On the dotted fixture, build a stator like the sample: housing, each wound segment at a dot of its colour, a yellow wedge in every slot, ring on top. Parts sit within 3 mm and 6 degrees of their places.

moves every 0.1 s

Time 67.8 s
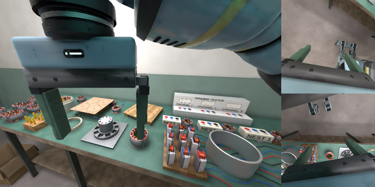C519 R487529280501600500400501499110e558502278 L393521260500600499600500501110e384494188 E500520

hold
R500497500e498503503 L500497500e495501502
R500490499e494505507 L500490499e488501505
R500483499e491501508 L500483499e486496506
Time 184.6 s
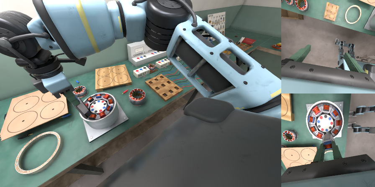C547 R441571304500600500570500428024e516515321 L392512198500600500580500560110e415492133 E464548

hold
R500499500
R500501500
R500503500
R500504500
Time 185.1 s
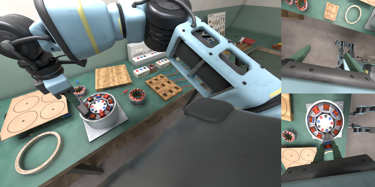C547 R441572304500600500570500428024e516515321 L392512198500600500580500560110e415492133 E464548

R500503500
R500503500499500500500
R500503500
R500503500
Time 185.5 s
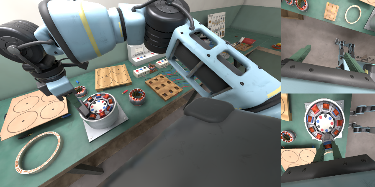C547 R441575304500600499570499428024e516517322 L392512198500600500580500560110e415492133 E464548

R501503500
R501503500
R500503500
R500503499
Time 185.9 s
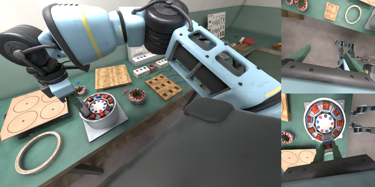C547 R441577304500600499570499428024e516518322 L392512198500600500580500560110e415492133 E464548

R500503499
R500503499
R500503500
R500503500
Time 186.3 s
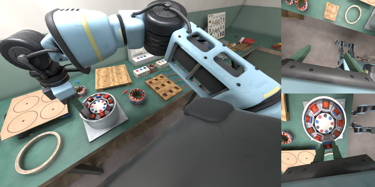C547 R441579304500600499570499428024e515519322 L392512198500600500580500560110e415492133 E464548

R500502500
hold
R501499500
hold
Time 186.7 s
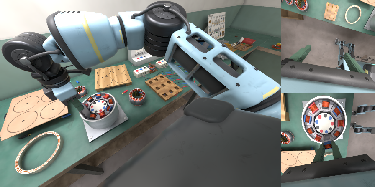C547 R441580304500600499570499428024e515519322 L392512198500600500580500560110e415492133 E464548

R500498500
R500501500
R500508500
R500514500
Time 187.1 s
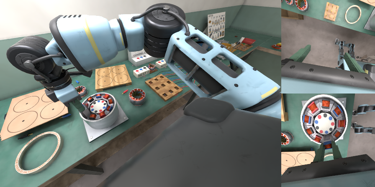C547 R441583304500600499570499428024e515520323 L392512198500600500580500560110e415492133 E464548

R500517499
R500516499
R500514500
R501511500
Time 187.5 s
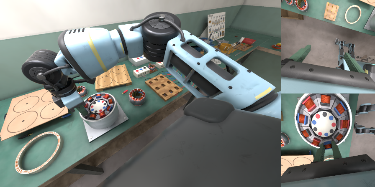C547 R441590304500600499570499428024e515524323 L392512198500600500580500560110e415492133 E464548

R501508500
R500505500
R500504499
R500502499
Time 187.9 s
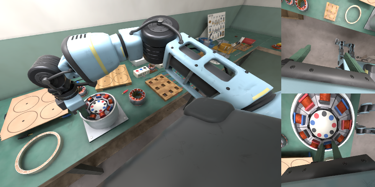C547 R441593304500600499570499428024e514526324 L392512198500600500580500560110e415492133 E464548

hold
hold
R500498500
hold
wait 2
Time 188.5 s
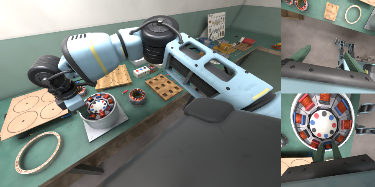C547 R441593304500600499570499428024e514526324 L392512198500600500580500560110e415492133 E464548

R500500500500500500510
R500500500500500500505
hold
hold
hold
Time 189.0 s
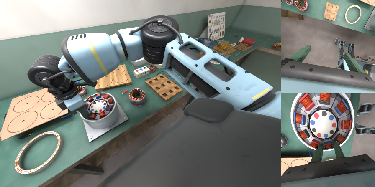C547 R441593304500600499570499428034e514526324 L392512198500600500580500560110e415492133 E464548

hold
hold
hold
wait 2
R500497500
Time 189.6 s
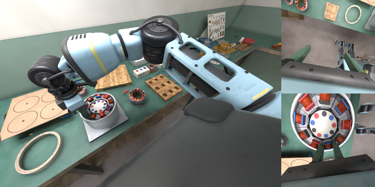C547 R441593304500600499570499428029e514526324 L392512198500600500580500560110e415492133 E464548

R500490500
R500480500
R500470500
R501467500
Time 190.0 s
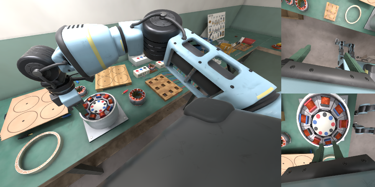C547 R441585304500600499570499428029e515522323 L392512198500600500580500560110e415492133 E464548

R500472500
R500481500501500500500
hold
R500498500
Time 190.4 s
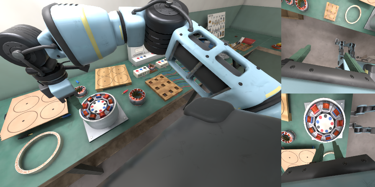C547 R441576304500600500570500428029e516518322 L392512198500600500580500560110e415492133 E464548

hold
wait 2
B500502500
B500505500
B499508500
